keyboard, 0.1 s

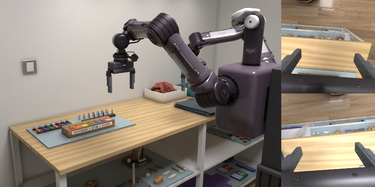R 284 358 1575, 0 100 0, -76 0 -64, 110. L -86 286 1242, 0 100 0, -77 0 -64, 110. Base. Camera 621, 0 24 97, 100 0 0

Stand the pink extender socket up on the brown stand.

B -1 19 -2.4
